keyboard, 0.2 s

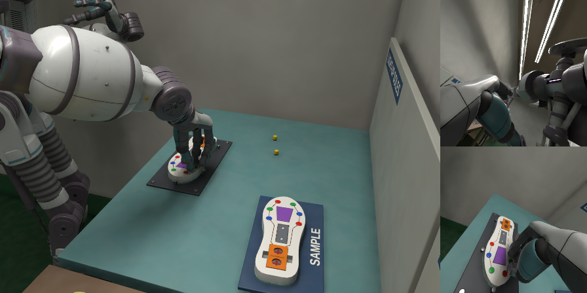R -57 476 794, 1 100 1, 54 -2 84, 14, tips 21 41 153, 34 75 154, 9 76 154. L -437 180 1163, -78 -1 -63, -52 57 64, 119, tips 21 13 152, 30 -130 154, 6 -130 154. Base. Camera 525, 1 48 88, 100 -1 0

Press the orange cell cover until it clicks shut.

R> z2 index 0 -1 0 middle 0 -1 0
